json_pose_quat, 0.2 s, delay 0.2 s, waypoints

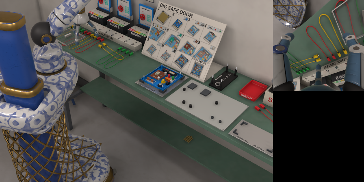R 464 22 72, 0 0 -100, 100 1 0, 142, tips 0 -79 147, 68 39 147, -68 39 147. Base. Camera -1148 -835 1061, 75 25 -61, 31 -95 -2
{"arm": {"position": [0.464, 0.022, 0.072], "rotation": [0.002, 0.704, 0.710, -0.001], "gripper": 0.142, "thumb": [0.000, -0.079, 0.147], "index": [0.068, 0.039, 0.147], "middle": [-0.068, 0.039, 0.147]}, "base": [0.000, 0.000, 0.000]}

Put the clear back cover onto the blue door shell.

{"arm": {"position": [0.493, 0.064, 0.070], "rotation": [0.003, 0.659, 0.752, 0.002], "gripper": 0.109, "thumb": [0.000, -0.064, 0.147], "index": [0.051, 0.030, 0.147], "middle": [-0.051, 0.030, 0.147]}, "base": [0.000, 0.000, 0.001]}
